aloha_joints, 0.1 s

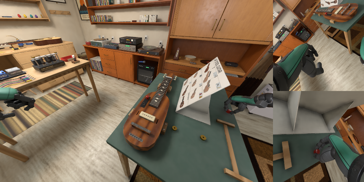R joints 50 77 -47 64 108 -51 -43, 511 -579 851, 2 -1 -100, 96 28 1, 13, tips 16 31 125, 24 58 125, 6 60 126, -9 40 61, -21 40 55. L joints 98 108 -81 109 118 -71 -44, 366 450 1005, 0 0 -100, -73 68 0, 13, tips 17 -27 106, 17 -67 108, 6 -43 74, -10 -40 66, -21 -39 59. Torso joints 224. Base. Head 0 30. Camera 136 0 1292, 79 0 -61, 0 -100 0
[1.712, 1.880, -1.420, 1.894, 2.058, -1.241, -0.771, 0.13, 0.017, -0.027, 0.106, 0.017, -0.067, 0.108, 0.006, -0.043, 0.074, -0.010, -0.040, 0.066, -0.021, -0.039, 0.059, 0.872, 1.342, -0.826, 1.112, 1.879, -0.896, -0.753, 0.13, 0.016, 0.031, 0.125, 0.024, 0.058, 0.125, 0.006, 0.060, 0.126, -0.009, 0.040, 0.061, -0.021, 0.040, 0.055, 0.224, 0.000, 0.000, 0.000, 0.000, 0.524]

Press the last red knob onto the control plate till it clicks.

[1.712, 1.880, -1.420, 1.894, 2.058, -1.241, -0.771, 0.14, 0.017, -0.028, 0.106, 0.017, -0.066, 0.107, 0.006, -0.044, 0.073, -0.010, -0.040, 0.066, -0.021, -0.039, 0.060, 0.807, 1.441, -0.825, 1.266, 1.935, -0.859, -0.718, 0.00, 0.016, 0.046, 0.121, 0.023, 0.053, 0.123, 0.006, 0.052, 0.122, -0.010, 0.040, 0.058, -0.021, 0.040, 0.054, 0.225, 0.000, 0.000, 0.000, -0.001, 0.524]
